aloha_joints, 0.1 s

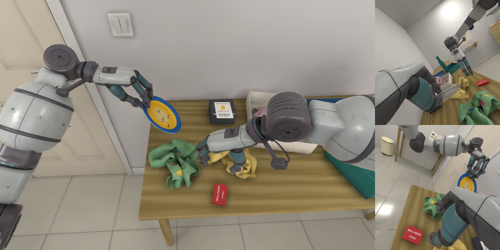R joints 87 67 -77 136 72 -53 3, 493 -130 950, 1 -1 -100, 42 91 -1, 66, tips 21 15 153, 30 101 154, 6 101 154. L joints 63 31 -21 96 103 -85 -54, 689 99 1051, -1 -50 -87, 6 86 -50, 0, tips 22 -46 152, 30 -64 154, 5 -64 153. Torso joints 473. Base. Head -5 46. Camera 199 -6 1436, 70 -6 -72, -8 -100 0
[1.108, 0.542, -0.365, 1.670, 1.806, -1.482, -0.941, 0.00, 0.022, -0.046, 0.152, 0.030, -0.064, 0.154, 0.005, -0.064, 0.153, 1.520, 1.163, -1.337, 2.368, 1.257, -0.926, 0.057, 0.55, 0.021, 0.015, 0.153, 0.030, 0.101, 0.154, 0.006, 0.101, 0.154, 0.473, 0.000, 0.000, 0.000, -0.082, 0.798]

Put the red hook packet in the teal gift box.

[1.104, 0.541, -0.364, 1.666, 1.820, -1.491, -0.942, 0.00, 0.022, -0.052, 0.150, 0.030, -0.060, 0.152, 0.006, -0.062, 0.153, 1.456, 1.187, -1.369, 2.382, 1.246, -0.860, -0.040, 0.56, 0.021, 0.014, 0.153, 0.030, 0.101, 0.154, 0.006, 0.101, 0.154, 0.474, 0.000, 0.000, 0.000, -0.079, 0.799]
